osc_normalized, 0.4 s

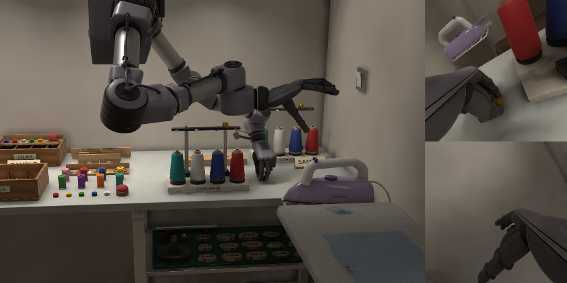R 506 -353 419, 80 -19 -57, 58 4 81, 96, tips 15 -12 123, 26 105 124, 5 106 125, -16 106 122, -40 102 103. L 494 300 16, 0 0 -100, -25 97 0, 15, tips 15 -32 124, 22 -62 125, 5 -62 125, -11 -40 64, -27 -38 58. Base. Camera 85 -1674 704, 11 96 -26, 99 -11 1

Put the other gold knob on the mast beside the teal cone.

[0.000, 0.000, 0.000, 0.000, 0.000, 0.000, -1.00, 0.000, 0.000, 0.000, 0.000, 0.000, 0.000, 0.000, 0.000, 0.000, 0.000, 0.000, 0.000, 0.000, 0.000, 0.000, 0.000, -0.001, 0.094, 0.000, 0.000, 0.000, 0.99, 0.000, 0.000, 0.000, -0.003, 0.009, -0.002, 0.000, 0.008, -0.003, 0.000, 0.000, -0.024, 0.000, 0.000, -0.015, 0.000, 0.000, 0.000]
